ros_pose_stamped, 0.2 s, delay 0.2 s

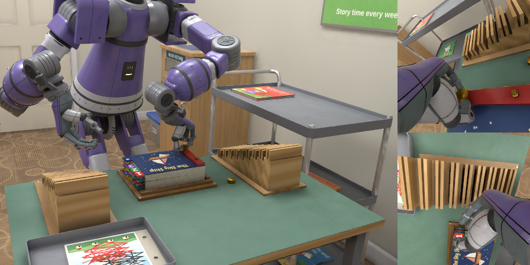R 365 -309 182, 64 65 -42, -29 -30 -91, 28, tips 15 26 125, 21 68 126, 4 69 125, -12 69 121. L 352 9 73, 0 0 -100, 23 -97 0, 10, tips 19 -29 107, 17 -64 109, 6 -44 63, -10 -42 57. Base. Camera 1293 -787 538, -70 64 -31, 66 75 4
right_pose: {position: {x: 0.3646, y: -0.3093, z: 0.1816}, orientation: {x: -0.779, y: 0.320, z: -0.205, w: 0.499}}
right_gripper: {position: 0.0278}
right_thumb: {thumb_x: 0.0150, thumb_y: 0.0257, thumb_z: 0.1247}
right_index: {index_x: 0.0210, index_y: 0.0683, index_z: 0.1255}
right_middle: {middle_x: 0.0039, middle_y: 0.0686, middle_z: 0.1252}
right_ring: {ring_x: -0.0125, ring_y: 0.0686, ring_z: 0.1214}
left_pose: {position: {x: 0.3524, y: 0.0091, z: 0.0727}, orientation: {x: -0.994, y: -0.114, z: -0.001, w: 0.001}}
left_gripper: {position: 0.0104}
left_thumb: {thumb_x: 0.0190, thumb_y: -0.0288, thumb_z: 0.1067}
left_index: {index_x: 0.0175, index_y: -0.0640, index_z: 0.1086}
left_middle: {middle_x: 0.0064, middle_y: -0.0444, middle_z: 0.0632}
left_ring: {ring_x: -0.0098, ring_y: -0.0421, ring_z: 0.0566}
base: {forward: 0.0000, left: 0.0000, turn_left: 0.000}

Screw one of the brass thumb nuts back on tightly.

right_pose: {position: {x: 0.3647, y: -0.3092, z: 0.1810}, orientation: {x: -0.779, y: 0.321, z: -0.205, w: 0.499}}
right_gripper: {position: 0.0281}
right_thumb: {thumb_x: 0.0151, thumb_y: 0.0257, thumb_z: 0.1247}
right_index: {index_x: 0.0211, index_y: 0.0686, index_z: 0.1256}
right_middle: {middle_x: 0.0039, middle_y: 0.0685, middle_z: 0.1251}
right_ring: {ring_x: -0.0125, ring_y: 0.0679, ring_z: 0.1214}
left_pose: {position: {x: 0.3533, y: 0.0098, z: 0.0717}, orientation: {x: -0.995, y: 0.098, z: -0.002, w: 0.002}}
left_gripper: {position: 0.0000}
left_thumb: {thumb_x: 0.0208, thumb_y: -0.0530, thumb_z: 0.0931}
left_index: {index_x: 0.0235, index_y: -0.0389, index_z: 0.0906}
left_middle: {middle_x: 0.0064, middle_y: -0.0447, middle_z: 0.0631}
left_ring: {ring_x: -0.0098, ring_y: -0.0431, ring_z: 0.0556}
base: {forward: 0.0001, left: 0.0000, turn_left: 0.000}
